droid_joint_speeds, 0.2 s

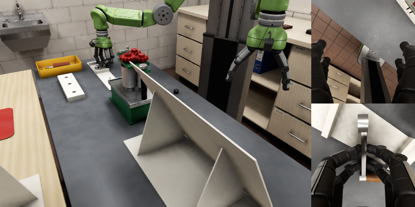R joints 46 -8 34 70 144 117 174, 366 -481 871, 5 1 -100, 19 -98 0, 3, tips 18 -8 146, 18 11 146, -18 10 146, -18 -9 146. L joints 20 -19 79 56 112 157 -159, 455 336 1060, 0 0 -100, 32 -95 0, 126, tips 18 74 147, 18 -74 147, -18 -74 147, -18 74 147. Torso joints 837. Base. Camera 1094 508 1345, -65 -56 -52, -65 76 -1

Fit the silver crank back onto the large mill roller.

[0.03, -0.09, 0.15, 0.07, -0.12, 0.21, -0.20, 1.00, 0.000, 0.000, 0.000, 0.000, 0.000, 0.000, 0.000, 0.000, 0.000, 0.000, 0.000, 0.000, 0.00, 0.00, 0.00, 0.00, 0.00, 0.00, 0.00, 0.00, 0.000, 0.000, 0.000, 0.000, 0.000, 0.000, 0.000, 0.000, 0.000, 0.000, 0.000, 0.000, 0.000, 0.000, 0.000, 0.00]
